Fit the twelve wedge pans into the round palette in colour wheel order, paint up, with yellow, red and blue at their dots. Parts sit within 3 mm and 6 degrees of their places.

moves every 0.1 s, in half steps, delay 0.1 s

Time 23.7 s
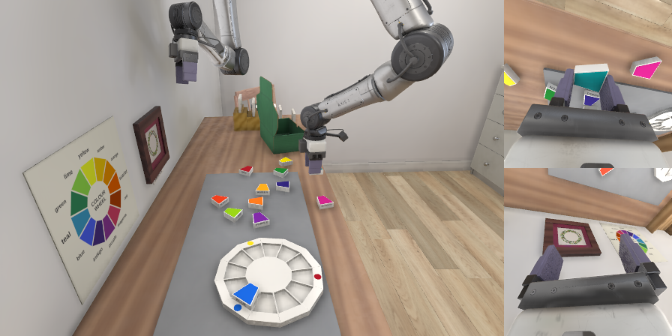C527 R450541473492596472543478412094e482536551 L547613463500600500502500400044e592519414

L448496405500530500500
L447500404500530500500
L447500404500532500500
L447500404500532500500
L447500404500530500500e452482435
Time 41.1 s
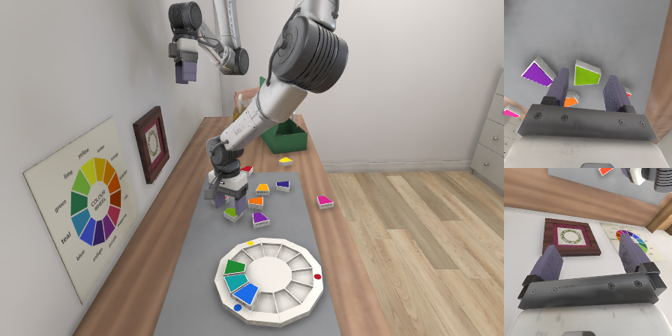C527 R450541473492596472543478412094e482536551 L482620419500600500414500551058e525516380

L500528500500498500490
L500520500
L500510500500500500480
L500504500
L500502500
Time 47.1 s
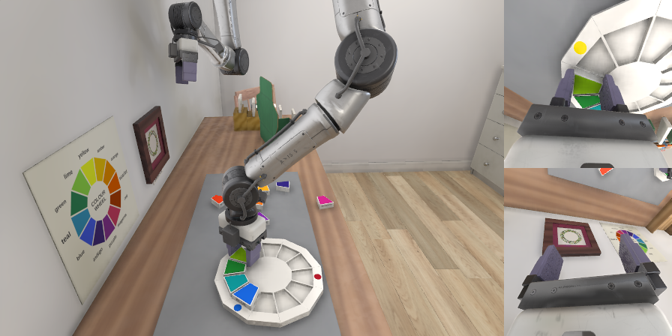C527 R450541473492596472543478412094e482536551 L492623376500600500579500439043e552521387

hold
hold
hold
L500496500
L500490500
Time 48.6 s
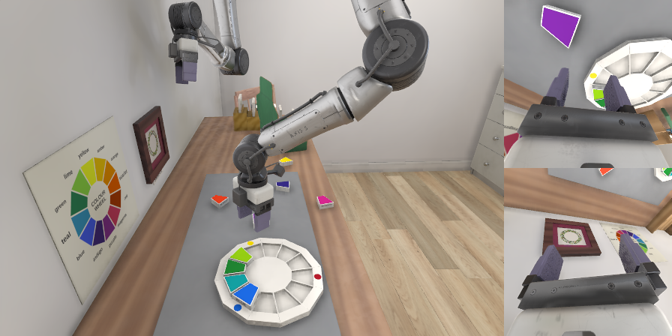C527 R450541473492596472543478412094e482536551 L499613397498600498556500417058e565518386

L530500603500544504500
L530502603500542504500
L530500600498542503500
L530500600500544504500
L530500603501544503500
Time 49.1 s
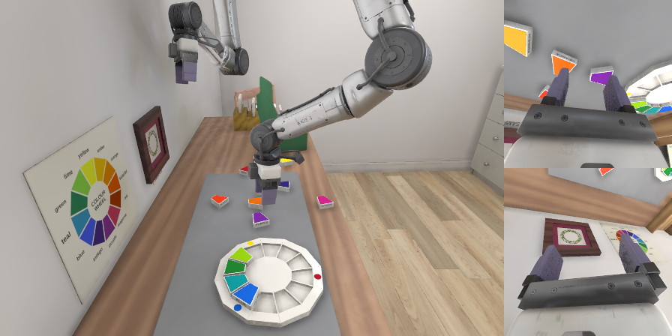C527 R450541473492596472543478412094e482536551 L507613425493600498519500402058e570521393

L530500603501544503500
L530500603501542503500e495518532
L531500601500542504500
L529500602501544505500
L530500603502544504500
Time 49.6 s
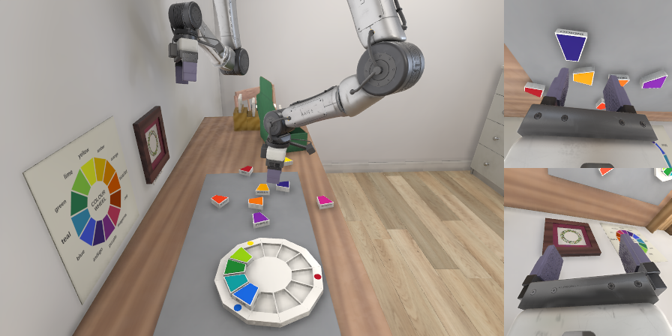C527 R450541473492596472543478412094e482536551 L516613453490599502477500403058e570526402

L530500603501544503500
L530500603502542504500
L530500603503542502500e481520545
L531500601503544502500e475520548
L530502600502542504500e477518551
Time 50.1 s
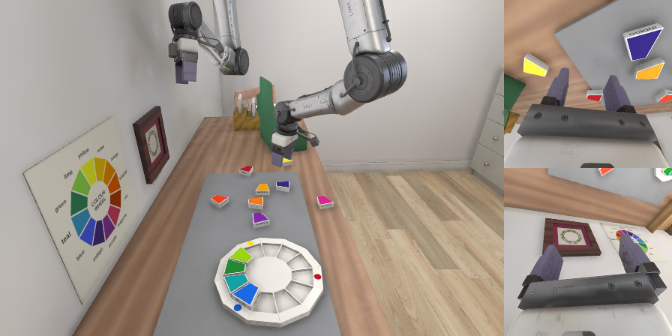C527 R450541473492596472543478412094e482536551 L524613482489599509440500420058e567531415

L529508590503538502500
L525514577502532501500
L515518550502522501500
L508518526502512501500
L503512506
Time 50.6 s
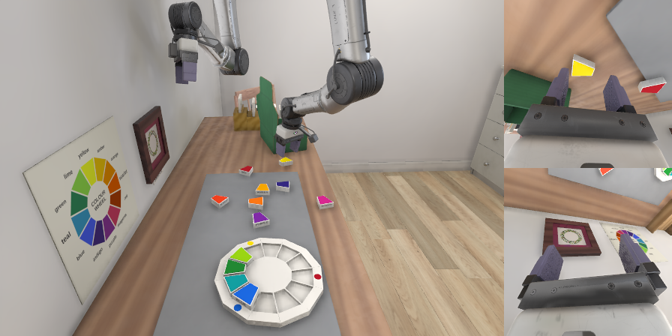C527 R450541473492596472543478412094e482536551 L531615504490598514417500444058e561535428

L501506503
hold
hold
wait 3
L499500502
L497502505
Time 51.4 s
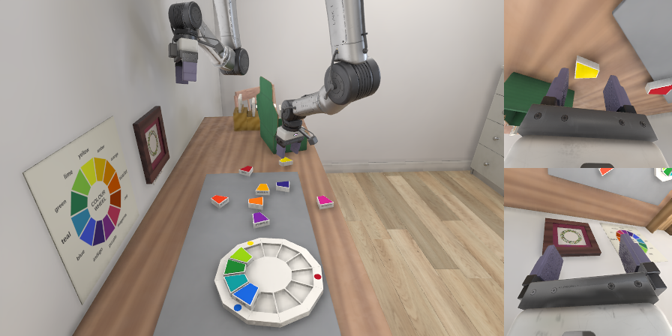C527 R450541473492596472543478412094e482536551 L531617505490598515416500446058e561535430

L495512509
L495522509
L497534505
L498538503500500500490
L499528502
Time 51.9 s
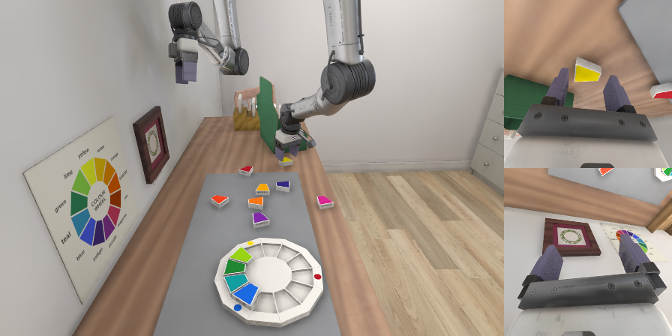C527 R450541473492596472543478412094e482536551 L530622507490598515416500446058e559536433

L500514500
hold
L501502498
L500500500500500500486
L500500500
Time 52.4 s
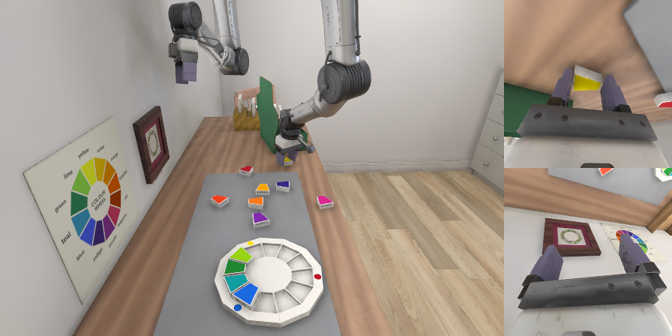C527 R450541473492596472543478412094e482536551 L530626507490598515416500446048e557536436

hold
hold
L500498500
L500488500
L501474498
L499456497500498500500e507496476
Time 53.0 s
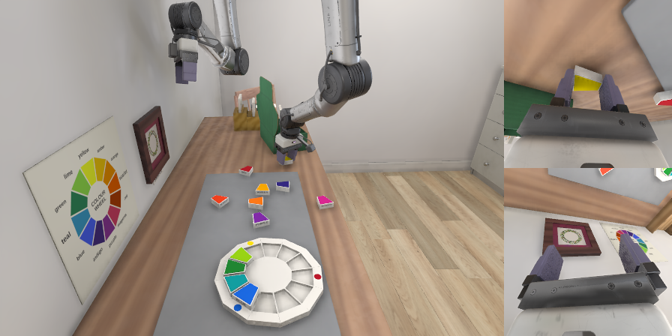C527 R450541473492596472543478412094e482536551 L530624507490598515416500446043e558536435

L498444492500496500500
L492446470500490500500
L488458445500484500500
L481476417500476500500
L475490400500468500500
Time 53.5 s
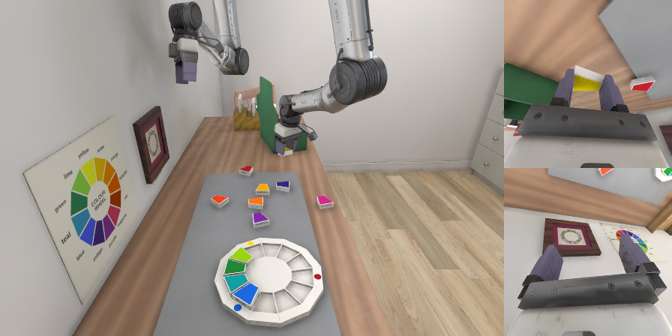C527 R450541473492596472543478412094e482536551 L528611498489598514422500438043e562534425

L474496393500466500500
L473500392500466500500e516476433
L473502392500466500500e512474435
L474500390500466500500e515472442
L475500391500466500500e516472445
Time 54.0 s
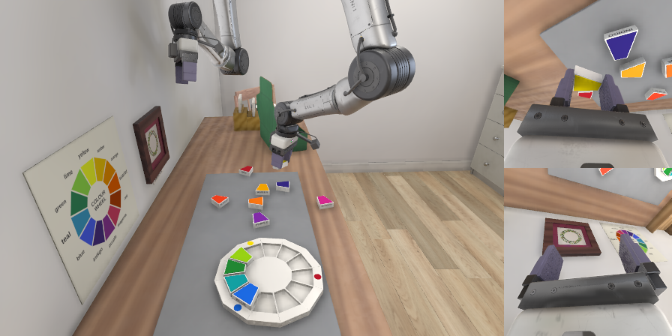C527 R450541473492596472543478412094e482536551 L521611469486598510446501416043e568528406

L474502390500464500500e511472449
L473500392499464502500e509472452
L474500393499466502500
L475500391500466500500
L475500388498466499500
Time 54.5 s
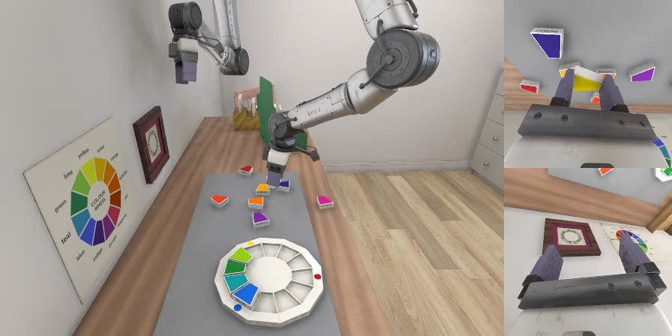C527 R450541473492596472543478412094e482536551 L514611439483598504476500403043e571520392

L474500390498466499500
L474500393500466500500
L475500391500466500500
L474500390500466500500
L475500391500466500500
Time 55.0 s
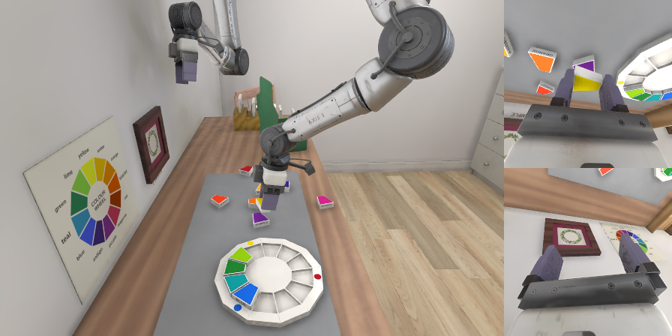C527 R450541473492596472543478412094e482536551 L507611409483599498509500400043e571513383

L476500394499466502500e484482472
L478500402500470500500
L481502417500474500500
L487508446500482500500
L494514474498492499500
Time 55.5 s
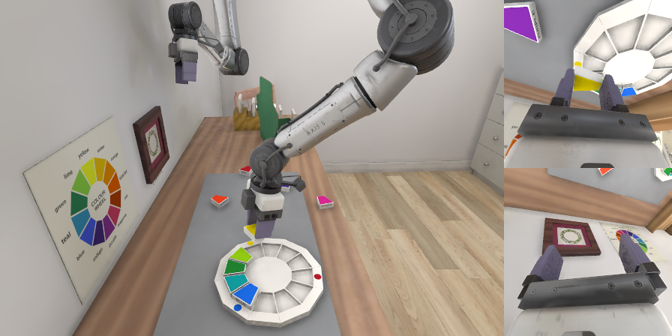C527 R450541473492596472543478412094e482536551 L501611383484598494537500407043e567509376

L498516492
L500518500
L502514501500500500500
L500506500
hold
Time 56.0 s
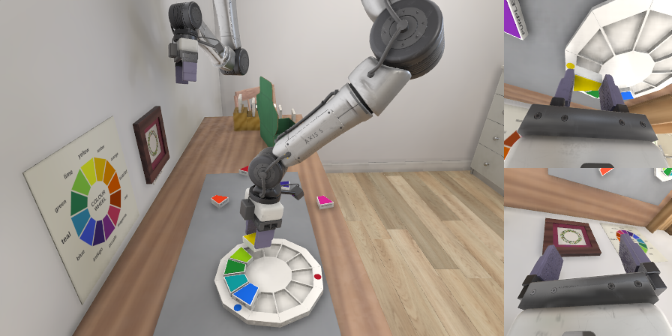C527 R450541473492596472543478412094e482536551 L501615381484598493538500408043e564511377

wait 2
L500506500
L500514500500498500500
L499522502
L500524500
L501522498
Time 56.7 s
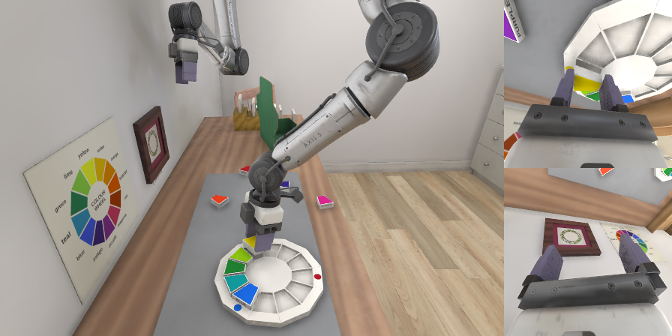C527 R450541473492596472543478412094e482536551 L500618381484598493539500408043e563513379

L500518500
L500512500
L500506500
hold
hold
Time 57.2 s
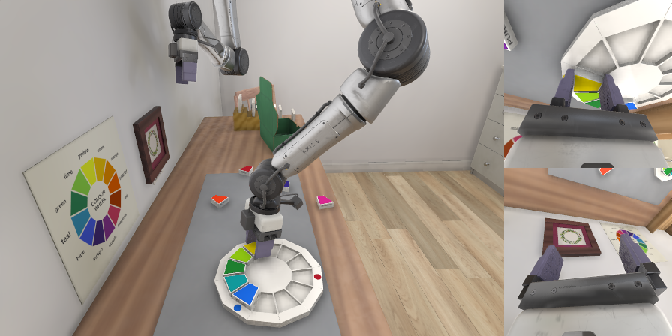C527 R450541473492596472543478412094e482536551 L500622381484598493539500408043e561515381

L500504500500500500515
hold
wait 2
L500500500
hold
L500494500
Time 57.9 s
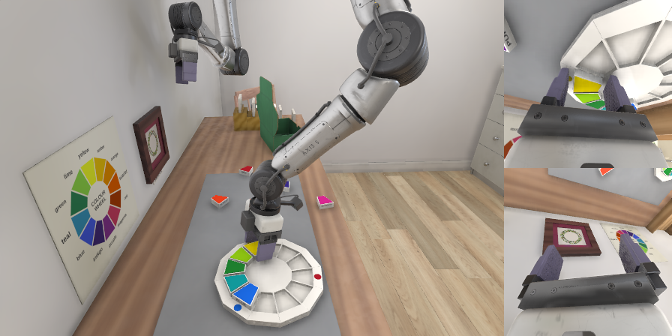C527 R450541473492596472543478412094e482536551 L500623381484598493539500408058e561515381

L500488500
L500478500
L501466503
L502464517501504498500
L503472539502508497500
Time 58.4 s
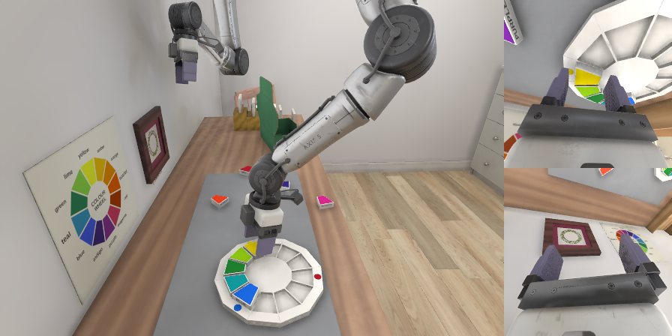C527 R450541473492596472543478412094e482536551 L500618381484598493539500408058e564513379

L504482565502512497500
L504492588503518495500
L505500600502520492500
L504500601501520494500e490524525
L504500604501520494500e488524528
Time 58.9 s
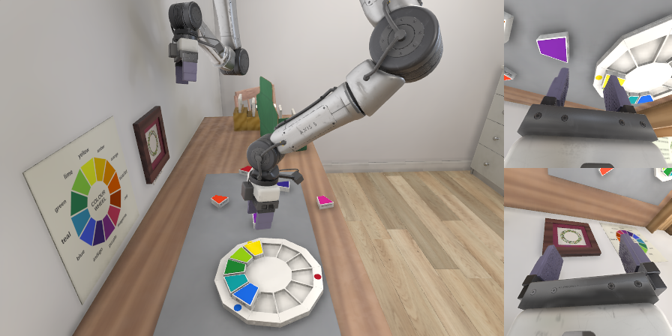C527 R450541473492596472543478412094e482536551 L501613400488599496527500404058e566514382

L505500602502520492500e486528531
L505502602502520492500e486530536
L504500601501520494500e484530539
L505500602501520494500
L505502602500520493500
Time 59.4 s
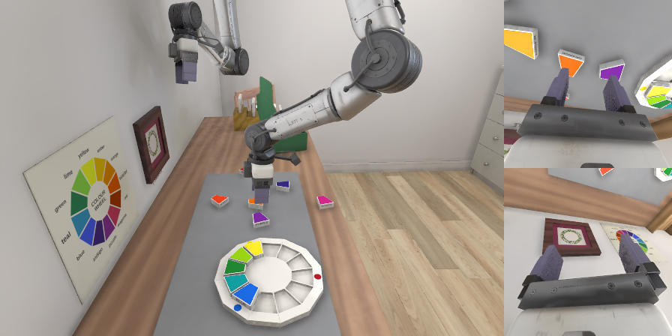C527 R450541473492596472543478412094e482536551 L503613428494600500508500400058e562522391

L505506595500518493500
L504510585501516494500
L503516562500512496500
L502520536499508497500
L503516515
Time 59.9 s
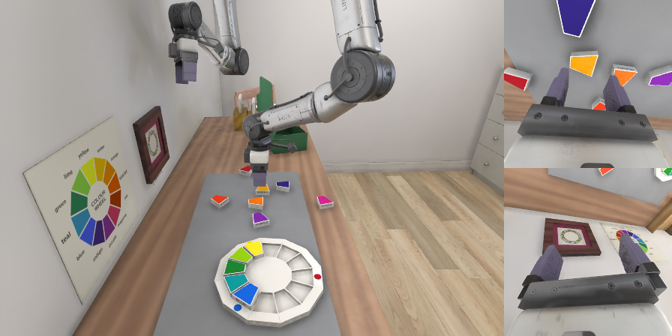C527 R450541473492596472543478412094e482536551 L504616452499600500492500400058e557530404

L500510504
hold
hold
L501500498
hold
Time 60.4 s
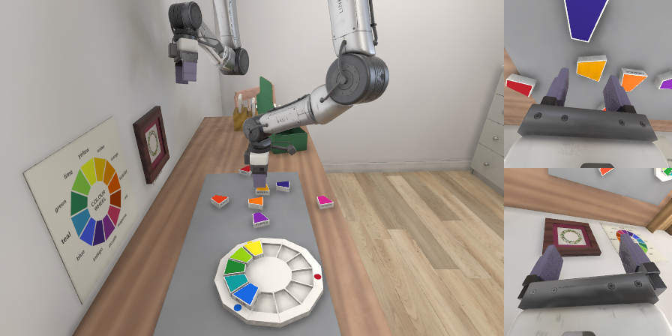C527 R450541473492596472543478412094e482536551 L504618454500600500490500401058e556531406

hold
hold
L501508498
L501518498
L500526500
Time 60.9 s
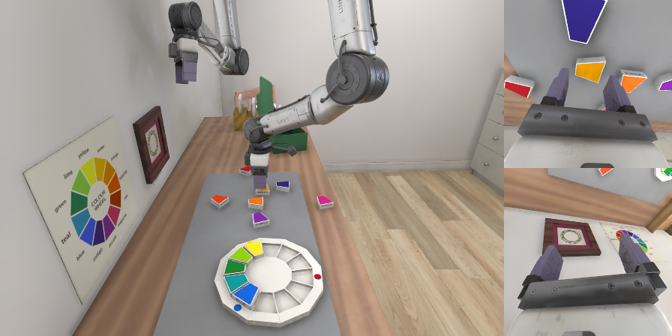C527 R450541473492596472543478412094e482536551 L504619454500600500490500400058e556531406

L500530500500500500490
L501522498
L500510500500500500480
L500504500
hold
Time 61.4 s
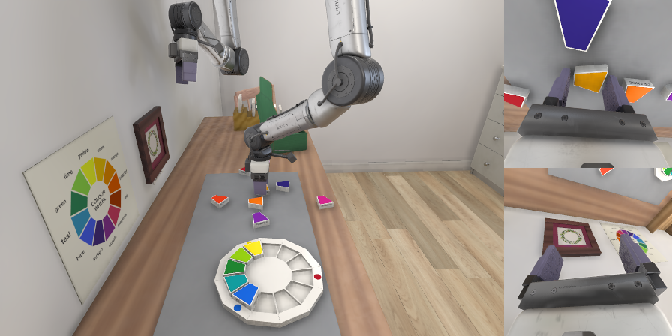C527 R450541473492596472543478412094e482536551 L504625454500600500490500401050e554532409

hold
L500498500
L500488500e497496489
L501474498
L499458497
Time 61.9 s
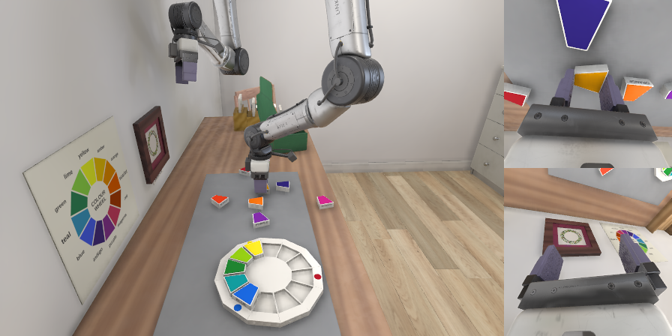C527 R450541473492596472543478412094e482536551 L504623454500600500490500401043e554532408

L502448497500496500500
L501454487500484500500
L502466476500470500500
L502482464500456500500
L504494456500446500500
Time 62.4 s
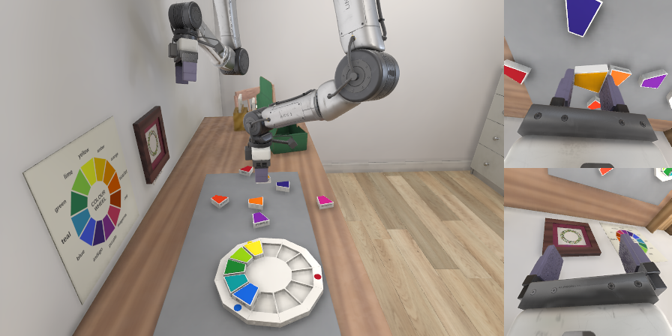C527 R450541473492596472543478412094e482536551 L505612450500600500506500400043e559529403

L504500454500440500500
L503500451500440500500e527492497
L503500451500440500500e525492496
L503500451500440500500e525492501
L505500452500440500500e526492503
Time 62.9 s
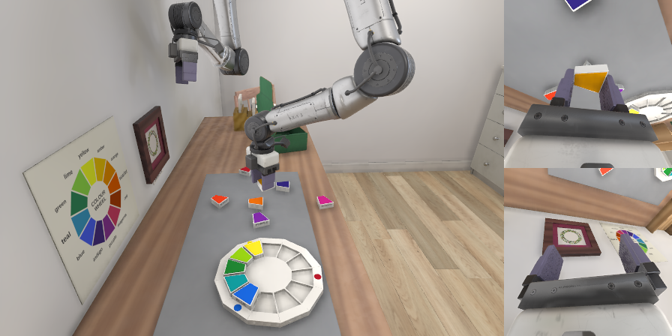C527 R450541473492596472543478412094e482536551 L506611437500600500559500419043e568526402

L505500452500440500500e525494505
L505500452500440500500e522494506
L503500451500440500500
L503502451498442499500
L505500452498442499500
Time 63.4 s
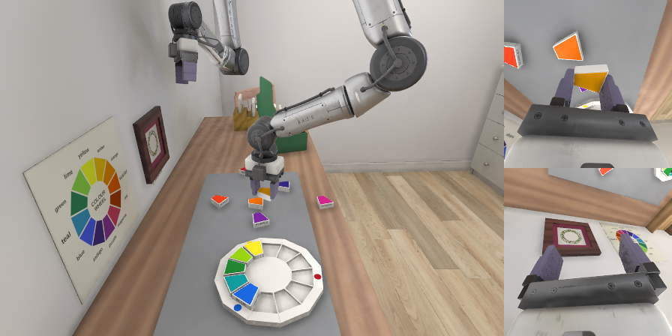C527 R450541473492596472543478412094e482536551 L507611423500600500594500465043e574524404

L504500454500440500500
L503500451500440500500
L503500451499440502500e510500510
L505500452499440502500e508500509
L505500452500440500500
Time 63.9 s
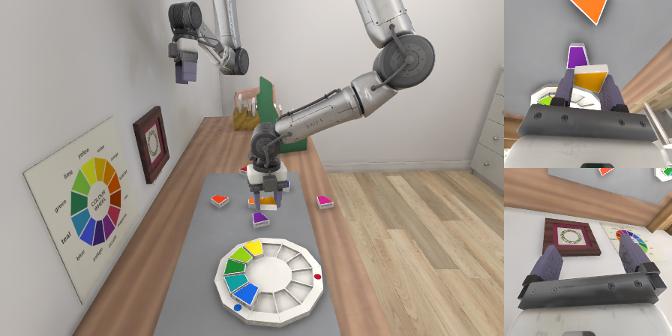C527 R450541473492596472543478412094e482536551 L508612410500600500598500522043e578524407

L502500453500442500500
L502500453500442500500
L505500452500440500500
L505500452500440500500e495508513
L505500452498440499500e493508512
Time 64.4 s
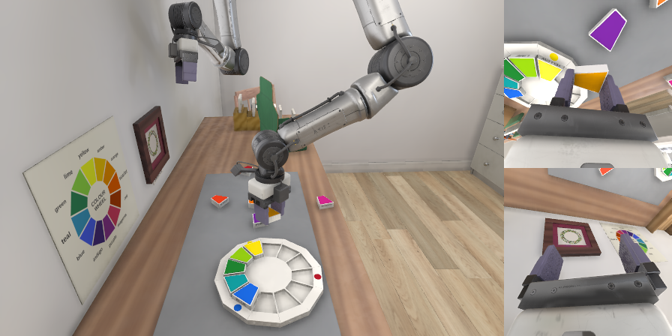C527 R450541473492596472543478412094e482536551 L509612397500600500570500571043e579526412

L503498451498440499500
L504500454500442500500
L503500458500448500500
L503502463500456500500
L501508475500470500500
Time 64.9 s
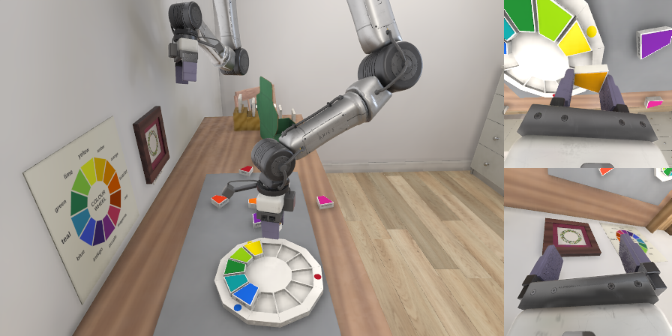C527 R450541473492596472543478412094e482536551 L510612384500600500523500597043e576528416

L500514488500484500500
L500516496
L501516498
L500512500
L499508502
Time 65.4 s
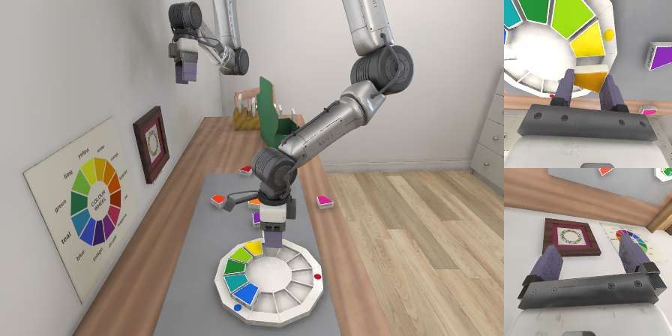C527 R450541473492596472543478412094e482536551 L510615381500600500513500599043e572530417

hold
hold
hold
L498506499
L498512499
L498520499e490502494
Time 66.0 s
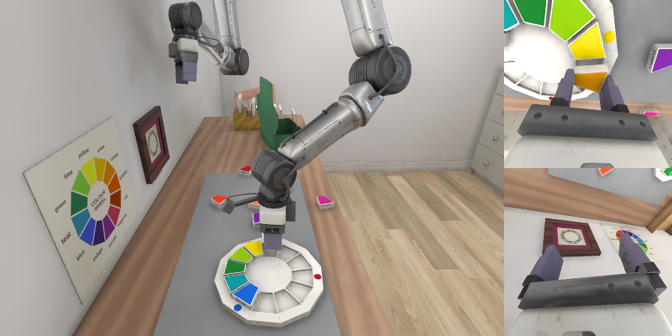C527 R450541473492596472543478412094e482536551 L510617381500600500513500599043e571530417

L498526499e485502494
L498524499
L499518502
L500512500
L498506499
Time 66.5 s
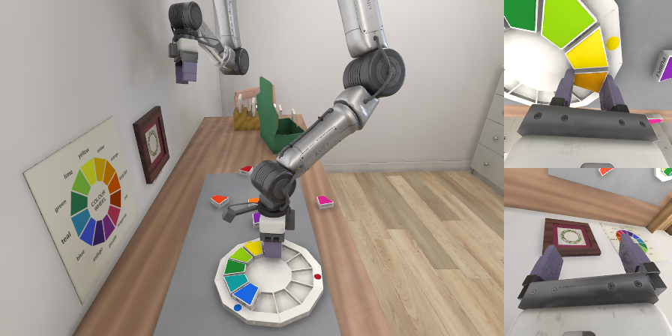C527 R450541473492596472543478412094e482536551 L510623381500600500513500599043e568531417

hold
hold
L500502500500500500515
hold
hold
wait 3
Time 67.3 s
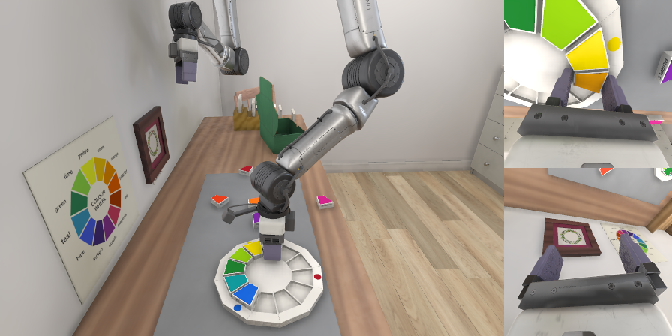C527 R450541473492596472543478412094e482536551 L510623381500600500513500599056e567531417

hold
hold
L500496500
L500488500
L499474502
L501462503500502500500
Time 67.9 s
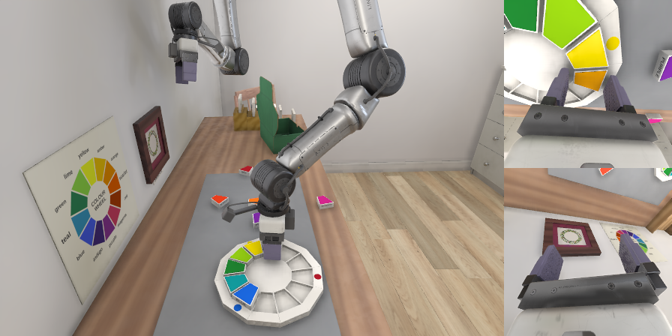C527 R450541473492596472543478412094e482536551 L510621381500600500513500599058e568531417

L498462511500510500500
L496470528500522500500
L490482545500536500500
L489492558500550500500e518492492
L487498566500558500500e513492489
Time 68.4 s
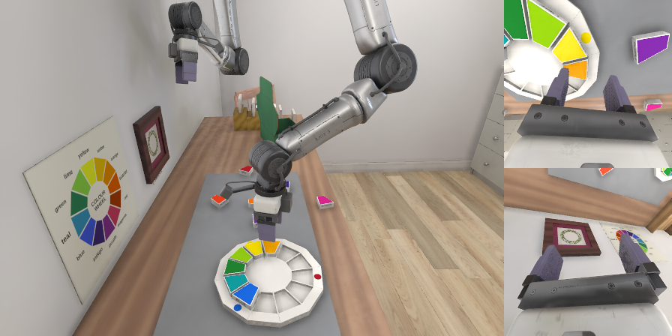C527 R450541473492596472543478412094e482536551 L508614389500600500534500594058e574529417

L488500569500558500500e508496493
L486500573500558500500e503498495
L487500571500560500500
L485500570500560500500
L485500570502560501500
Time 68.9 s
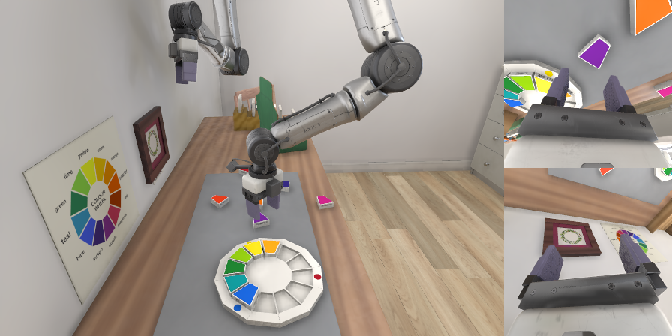C527 R450541473492596472543478412094e482536551 L505613408500600499579500561058e576528415

L487500571502558501500
L487500571500558500500
L486504568500556500500
L487512559501550498500e475508495
L492518542501538498500
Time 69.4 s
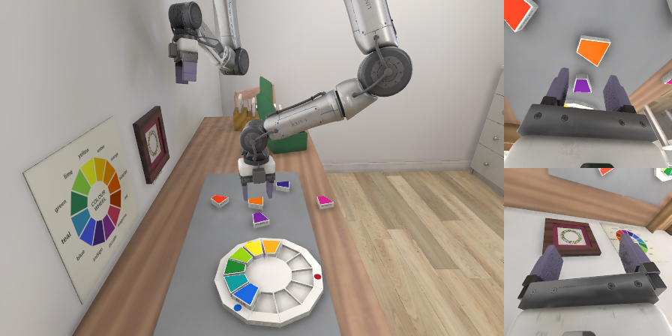C527 R450541473492596472543478412094e482536551 L501614427500600500599500511058e573529416

L496518523500522500500
L500516512500508500500
L500510504
hold
L500500500502500501500
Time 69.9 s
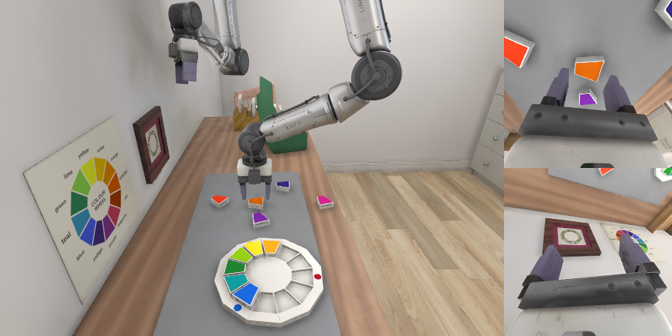C527 R450541473492596472543478412094e482536551 L500618432500600500600500496058e569531416

L500500500
L500500500500500500500
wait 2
L498508499
L497518501
L497526501
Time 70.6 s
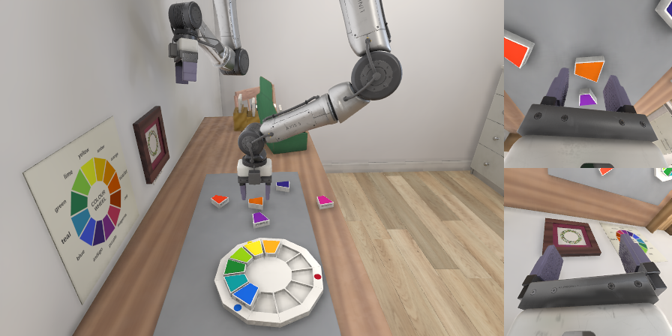C527 R450541473492596472543478412094e482536551 L500619432500600500600500496058e569531416

L500528500500500500490
L501520498
L502512501500500500480
hold
hold
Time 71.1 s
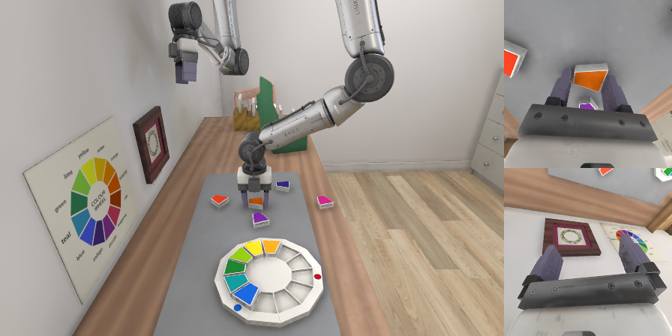C527 R450541473492596472543478412094e482536551 L500624432500600500600500496047e566532418

L500500500
L500498500
L500488500
L501476498
L501460498
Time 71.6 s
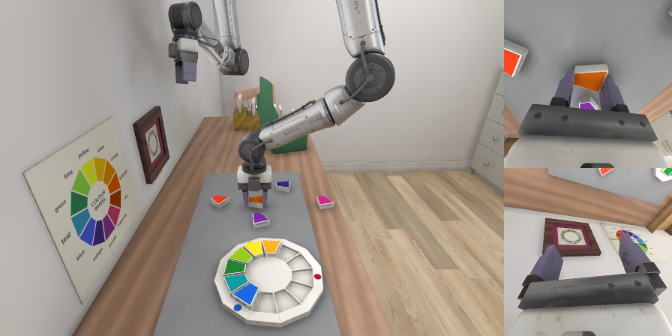C527 R450541473492596472543478412094e482536551 L500623432500600500600500496043e566532418

L502448492500496500500e521486480
L508454474500488500500
L515468453500478500500
L523482432500466500500
L529494418500458500500
